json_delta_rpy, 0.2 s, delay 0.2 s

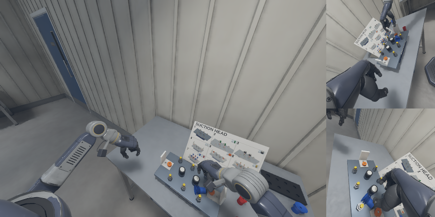R 417 -93 208, -2 13 -99, 89 45 4, 26, tips 15 18 124, 15 75 125, 7 43 74, -10 40 66, -22 39 60. L 423 272 242, 0 0 -100, -50 87 0, 22, tips 15 -21 124, 15 -73 125, 6 -43 74, -10 -40 66, -21 -39 60. Base. Camera 119 22 765, 82 21 -54, 25 -97 0

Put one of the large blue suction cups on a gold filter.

{"right": {"position": {"x": 0.0, "y": -8.8, "z": -29.8}, "rotation": {"roll": 0.9, "pitch": 1.0, "yaw": -5.1}}, "left": {"position": {"x": 0.1, "y": 0.4, "z": -0.1}}}
